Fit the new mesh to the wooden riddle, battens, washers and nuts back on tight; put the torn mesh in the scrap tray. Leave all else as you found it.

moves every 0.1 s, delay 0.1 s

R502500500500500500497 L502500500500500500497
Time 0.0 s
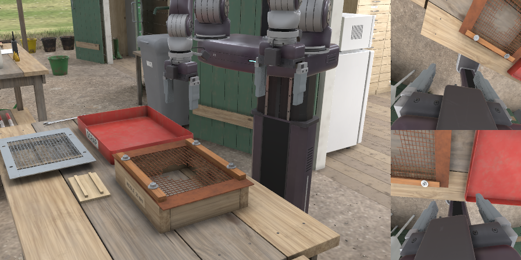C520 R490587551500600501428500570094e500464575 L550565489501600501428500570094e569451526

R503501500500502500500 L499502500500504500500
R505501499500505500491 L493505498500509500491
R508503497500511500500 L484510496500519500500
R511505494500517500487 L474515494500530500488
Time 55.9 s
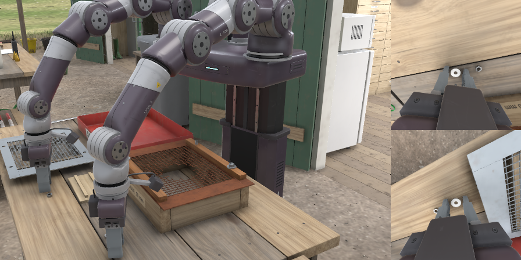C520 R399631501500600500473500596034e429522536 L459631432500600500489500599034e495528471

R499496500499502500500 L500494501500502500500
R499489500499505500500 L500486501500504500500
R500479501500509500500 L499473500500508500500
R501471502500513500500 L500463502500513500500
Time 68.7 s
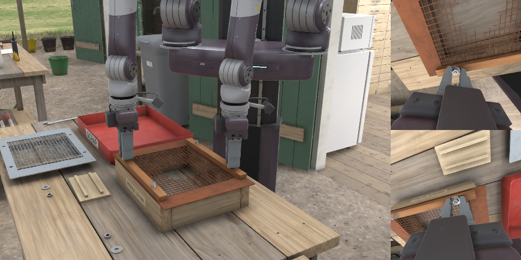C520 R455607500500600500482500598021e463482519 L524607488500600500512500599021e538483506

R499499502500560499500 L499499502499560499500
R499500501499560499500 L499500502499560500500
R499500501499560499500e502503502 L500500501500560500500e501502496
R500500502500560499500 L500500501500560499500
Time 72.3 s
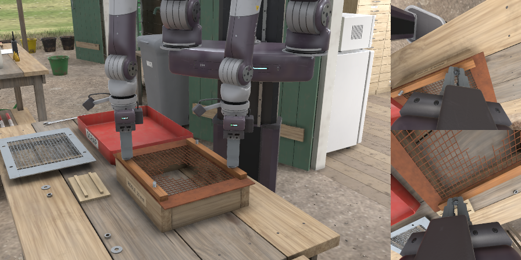C520 R456607501501600500541500409012e463482520 L524607488500600500512500401012e538482505

R497500501500447501500 L498499501500447500500
R498500500500469501500 L498499501500469500500
hold
R498500500499499500500
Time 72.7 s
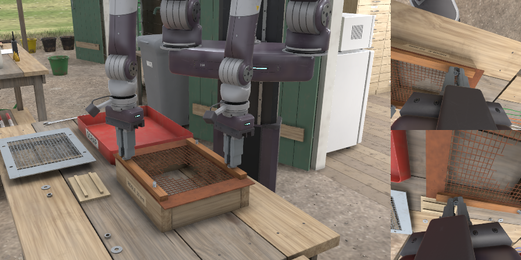C520 R456607501500600500579500439012e463482520 L524607488500600500557500418012e538482505

hold
hold
hold
R498500500499500500510 L498500500499500500510
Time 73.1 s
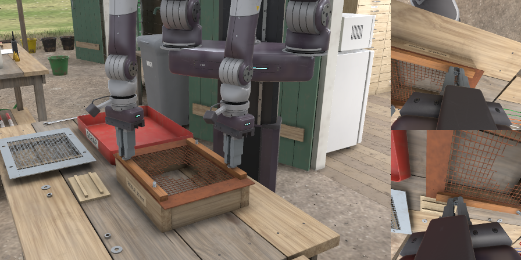C520 R456607501500600500579500439012e463482520 L524607488500600500557500418012e538482505

R498500500499500500509 L498500500499500500509
hold
hold
R500499501500508500500 L501499502500507500500
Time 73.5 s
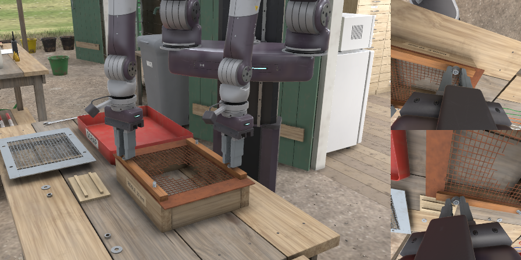C520 R455607500500600499579500439021e463482520 L524607488500600500557500418021e538483505

R500499502500529500500 L501499502500529500500
R499499502500549500500 L500499502500549500500
R499500501500559499500 L499500502499559499500
R499500501499560499500 L499500501499560499500
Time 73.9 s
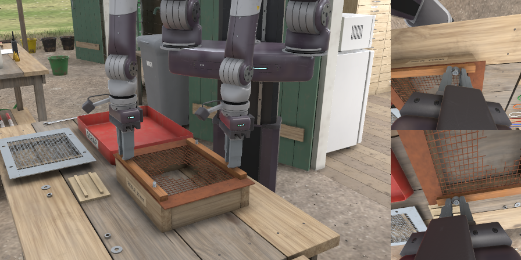C520 R455607501500600500542500409021e463482520 L524607488500600500513500401021e538482505

R499500501499561499500 L499499501499561499500
R499500501500560499500 L499499501500560500500
R500500501500560499500 L499499502500560500500
R500499502500560499500 L500500501500560499500
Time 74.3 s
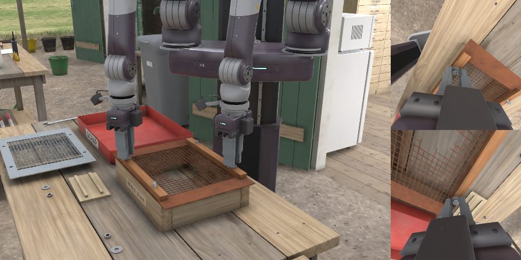C520 R455607500500600500448500415021e463482520 L524607488499600500425500434021e538482505

R499499502500561499500 L499500501499561499500
R499500501500560499500 L499500502499560499500
R499500501500560500500 L499499502499561499500
R500500501500559500500 L500499501500559499500
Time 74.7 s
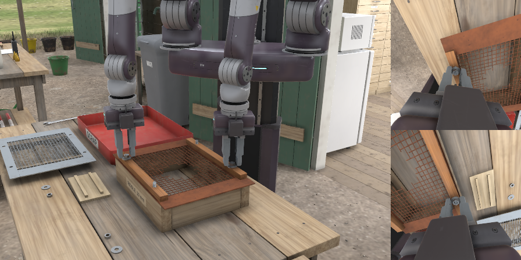C520 R455607501500600500401500486021e463482520 L524607488500600500401500517021e538482505

R500500501499560499500 L500499501500559500500
R500500502499560499500 L500500501500559500500
R499499502499560499500 L499500501499561499500
R499500501500559499500 L499500502499560499500
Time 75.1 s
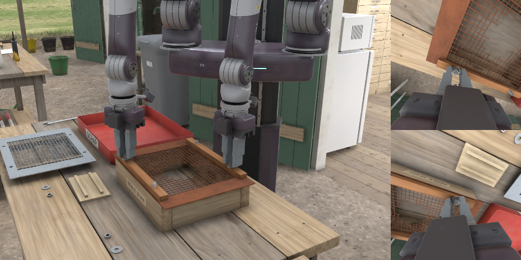C520 R455607501500600500419500559021e463482520 L524607488500600500440499580021e538482505

R499500501500560499500 L499499502499560500500
R499500501500561499500 L499499501499560500500
R499499501499561499500 L500499501499560499500
R500499502499560500500 L500500501499560499500
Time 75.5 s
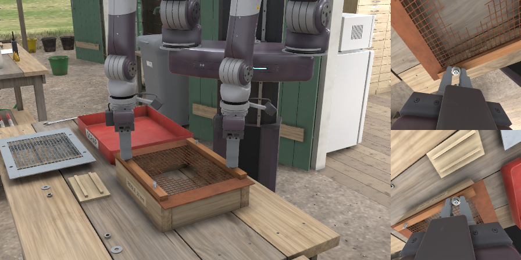C520 R455607500500600500493500600021e463482519 L524607488499600500522500597021e538482505

R500500502500559500500 L499500502499560499500
R499500501500560499500 L499499501499560499500
R499500501499560499500 L499499501500560499500
R499500501499553499479 L499500501500553500479
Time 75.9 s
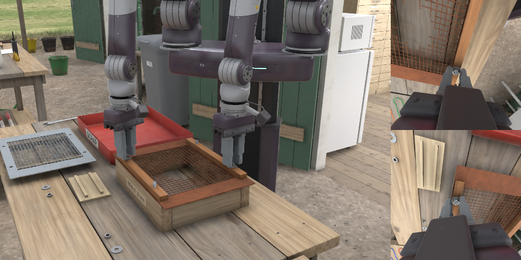C520 R455607500500600500571500570021e463482519 L524607488500600500589500546021e538482505

R500500501500532500500 L500500502500532500500
R499499501 L500499501
hold
R499499501499492500500 L500499501499492500500
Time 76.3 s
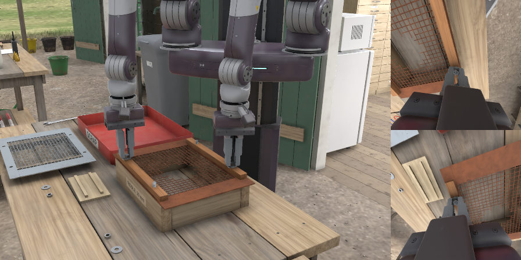C520 R455607501500600500593500537012e463482519 L524607488500600500600500508012e538482505

R499499501499471500500 L500499501500471500500
R499499501500450501500 L499499501500451500500
R499499501500441501500 L499499501500441500500
R499499501500440500500 L499499501500440500500
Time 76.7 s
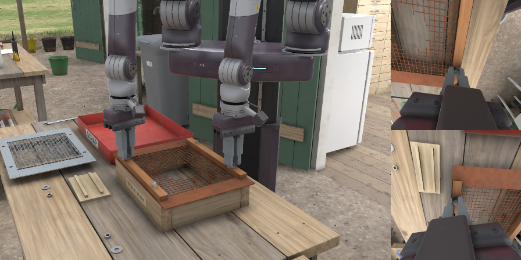C520 R455607501499600500564500577012e463482519 L524607488500600500584500554012e538482505

R499499501500440500500 L499499501500440501500
R499499501500440501500 L499499501500440501500
R499499501500440501500 L499499501500440501500
R499499501500440501500 L499499501501440501500
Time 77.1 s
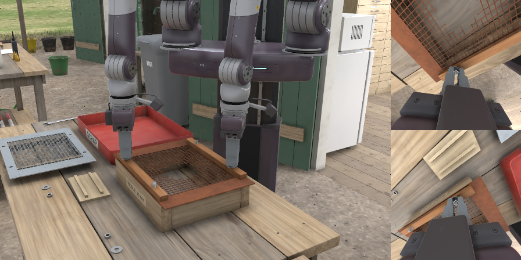C520 R455607501500600500483500599012e463482520 L524607488500600500513500599012e538482505

R499499501500439501500 L499499501501439501500
R499499501500440501500 L499499501500440500500
R499499501500441501500 L499499501500441500500
R499499501500440501500 L499499501500440501500
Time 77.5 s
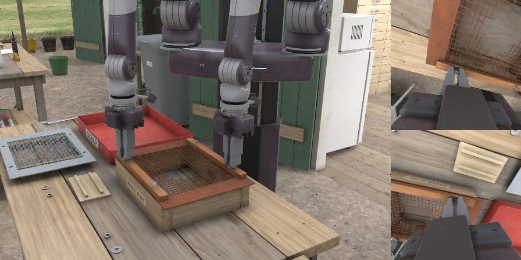C520 R455607501500600499413500550012e463482520 L524607488500600500432500573012e538482505

R499499501500440501500 L499499501500440501500
R499499501500440501500 L499499501501440501500
R499499501500439501500 L499499501501439501500
R499499501500440501500 L499499501500440501500
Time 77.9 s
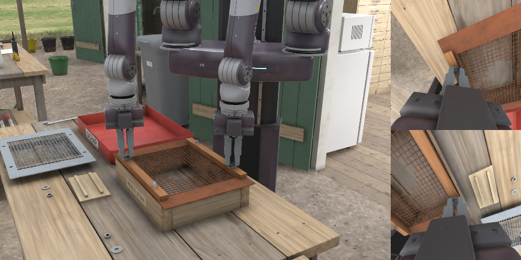C520 R455607501500600500406500466012e463482520 L524607488500600500400500495012e538482505

R499499501500440501500 L500499501500440500500
R499499501500440501500 L500499501500440500500
R499499501500440501500 L500499501500440501500
R499499501500440501500 L500499501500440501500
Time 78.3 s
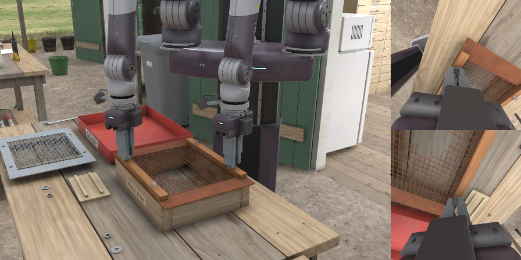C520 R455607501501600500476500403012e463482520 L524606488500600500448500415012e538482505

R499499501499439501500 L500499501500439500500
R499499501499440501500 L500499501500440500500
R499499501500441501500 L500499501500441500500
R499499501500447501500 L500499501500447500500
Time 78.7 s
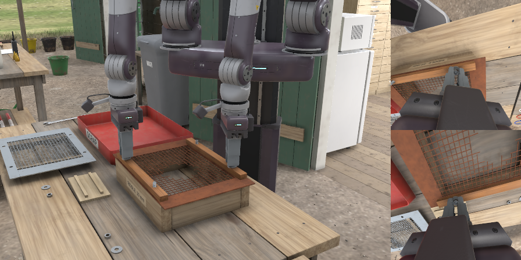C520 R455606501500600500559500420012e463482520 L524606488500600500532500405012e538482505

R499499501499469500500 L500499501500468500500
R499499501499489500500
hold
hold
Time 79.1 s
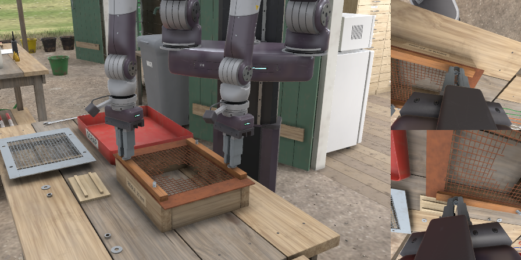C520 R455606501500600500580500440012e463482520 L524606488500600500557500418012e538482505

R499499501500501500510 L500499501500500500510
R499499501500501500509 L500499501500500500509
hold
hold
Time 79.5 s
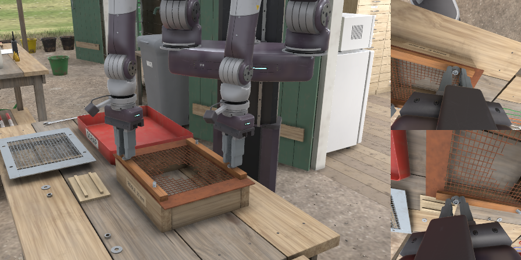C520 R455606500500600500579500439021e463482520 L524606488500600500558500418021e538482505

R499500502500507500500 L499500502500508500500
R499500502500529500500 L499500502500530500500
R500500502500549500500 L499499502499549499500
R500500502499558499500 L499499501499558499500
